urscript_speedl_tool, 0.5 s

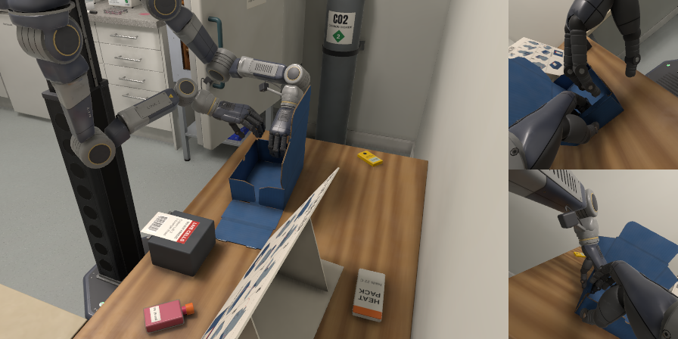R -14 605 1119, 44 89 10, 88 -40 -26, 52, tips 15 13 124, 21 80 126, 4 81 125, -12 81 122, -27 83 109. L 71 665 1102, 0 100 0, 40 0 92, 5, tips 15 -46 122, 22 -67 124, 5 -66 123, -12 -65 120, -28 -68 109. Base. Camera 1507, 0 56 83, 100 1 0

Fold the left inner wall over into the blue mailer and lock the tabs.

speedl(in_tool([-0.004, -0.025, 0.058, 0.01, 0.01, -0.02]), a=5) # right
rq_move(115) # right
set_thumb([0.000, 0.000, 0.000]) # right
set_index([0.000, 0.000, 0.000]) # right
set_middle([0.000, 0.000, 0.000]) # right
set_ring([0.000, 0.000, 0.000]) # right
set_little([0.000, 0.000, 0.000]) # right
speedl(in_tool([0.001, -0.001, -0.001, 0.00, 0.00, 0.00]), a=5) # left
rq_move(241) # left
set_thumb([0.000, 0.010, 0.004]) # left
set_index([0.000, -0.006, 0.002]) # left
set_middle([0.000, -0.004, 0.003]) # left
set_ring([0.000, -0.007, 0.004]) # left
set_little([0.000, 0.003, 0.000]) # left
set_base([0.000, 0.000, 0.000])
